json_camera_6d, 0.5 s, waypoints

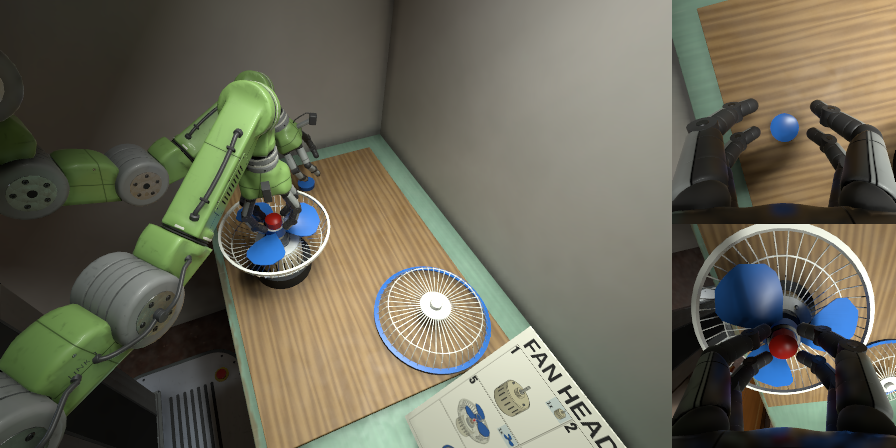R -127 -10 726, 1 64 77, 97 -17 14, 28, tips 18 -22 147, 18 22 146, -18 23 147, -18 -22 146. L -71 -160 973, 44 55 71, 8 76 -64, 57, tips 19 37 147, 18 -37 147, -18 -37 147, -18 37 146. Base. Camera 1505, -1 -64 -76
{"right": {"position": [-0.127, -0.010, 0.726], "rotation": [-0.223, -0.745, 0.628, 0.975, -0.174, 0.140], "gripper": 0.028, "thumb": [0.018, -0.022, 0.147], "index": [0.018, 0.022, 0.146], "middle": [-0.018, 0.023, 0.147], "ring": [-0.018, -0.022, 0.146]}, "left": {"position": [-0.071, -0.160, 0.973], "rotation": [0.893, -0.341, -0.293, 0.081, 0.762, -0.642], "gripper": 0.057, "thumb": [0.019, 0.037, 0.147], "index": [0.018, -0.037, 0.147], "middle": [-0.018, -0.037, 0.147], "ring": [-0.018, 0.037, 0.146]}, "base": [0.000, 0.000, 0.000]}

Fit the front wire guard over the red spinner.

{"right": {"position": [-0.117, -0.027, 0.699], "rotation": [-0.655, -0.590, 0.473, 0.756, -0.503, 0.420], "gripper": 0.033, "thumb": [0.018, -0.025, 0.147], "index": [0.018, 0.025, 0.146], "middle": [-0.018, 0.025, 0.147], "ring": [-0.018, -0.025, 0.146]}, "left": {"position": [-0.072, -0.160, 0.973], "rotation": [0.893, -0.341, -0.293, 0.081, 0.763, -0.642], "gripper": 0.057, "thumb": [0.019, 0.036, 0.147], "index": [0.018, -0.036, 0.147], "middle": [-0.018, -0.037, 0.147], "ring": [-0.018, 0.037, 0.146]}, "base": [0.000, 0.000, 0.000]}
